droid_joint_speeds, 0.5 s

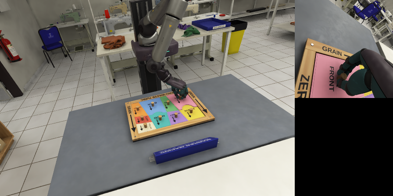R joints -23 59 -36 123 -70 -68 15, 416 69 880, 8 6 -100, 40 91 8, 6, tips 15 36 124, 24 56 125, 7 58 125, -10 43 57, -22 42 52. Torso joints 784. Base. Camera 1116 -212 1431, -80 11 -59, 22 97 -12

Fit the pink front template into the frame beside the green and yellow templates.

[0.00, 0.00, 0.01, 0.01, 0.01, -0.01, -0.01, 0.93, 0.001, -0.015, 0.004, 0.002, 0.008, 0.002, 0.000, 0.010, 0.004, 0.000, 0.000, 0.000, 0.000, 0.000, 0.000, 0.000, 0.000, 0.000, 0.000]
